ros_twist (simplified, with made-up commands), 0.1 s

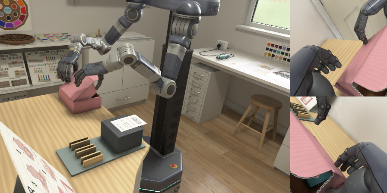R 543 -49 915, 15 34 -93, 75 58 33, 42, tips 15 19 125, 21 76 126, 4 75 125, -12 76 122, -28 77 109. L 532 113 951, 11 -28 -95, -78 57 -25, 61, tips 16 -8 124, 21 -83 126, 4 -86 126, -13 -86 122, -28 -87 110. Base. Camera 972 1013 1389, -59 -68 -43, -79 61 10

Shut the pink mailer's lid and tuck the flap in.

right_twist: {linear: {x: 0.000, y: 0.000, z: 0.000}, angular: {x: 0.00, y: 0.00, z: 0.00}}
right_gripper: {position: 0.027}
right_thumb: {thumb_x: 0.000, thumb_y: 0.000, thumb_z: 0.000}
right_index: {index_x: 0.000, index_y: 0.000, index_z: 0.000}
right_middle: {middle_x: 0.000, middle_y: 0.000, middle_z: 0.000}
right_ring: {ring_x: 0.000, ring_y: 0.000, ring_z: 0.000}
right_little: {little_x: 0.000, little_y: 0.000, little_z: 0.000}
left_twist: {linear: {x: -0.057, y: -0.072, z: 0.089}, angular: {x: 0.64, y: 0.54, z: 0.47}}
left_gripper: {position: 0.065}
left_thumb: {thumb_x: 0.000, thumb_y: 0.000, thumb_z: 0.000}
left_index: {index_x: 0.000, index_y: 0.000, index_z: 0.000}
left_middle: {middle_x: 0.000, middle_y: 0.000, middle_z: 0.000}
left_ring: {ring_x: 0.000, ring_y: 0.000, ring_z: 0.000}
left_little: {little_x: -0.003, little_y: -0.016, little_z: -0.011}
cmd_vel: {linear: {x: 0.000, y: 0.000}, angular: {z: 0.00}}
